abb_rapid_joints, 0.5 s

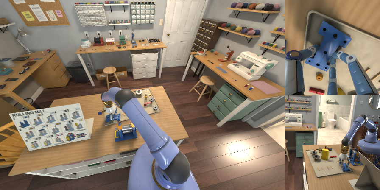R joints -31 60 4 71 -4 49 39, 541 321 18, 0 0 -100, 100 -5 0, 23, tips 0 -47 146, 5 3 145, -5 3 145. Torso joints 578. Base. Camera 20 137 784, 69 -12 -72, -17 -98 0
MoveAbsJ [-31.5,60.3,3.8,70.6,-4.1,49.5,38.7], vmax, fine, tool0;
g_MoveTo 23.2;
Set_thumb [0.0,-46.6,146.1];
Set_index [5.1,3.5,145.1];
Set_middle [-5.0,3.4,145.0];
Set_torso [578.2];
Set_base [0.0,0.0,0.0];

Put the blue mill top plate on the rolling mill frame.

MoveAbsJ [-31.5,59.3,3.8,70.8,-4.1,50.1,38.7], vmax, fine, tool0;
g_MoveTo 29.5;
Set_thumb [0.0,-20.9,140.1];
Set_index [-20.8,-11.8,123.1];
Set_middle [20.4,-11.6,123.3];
Set_base [0.0,-0.2,0.0];
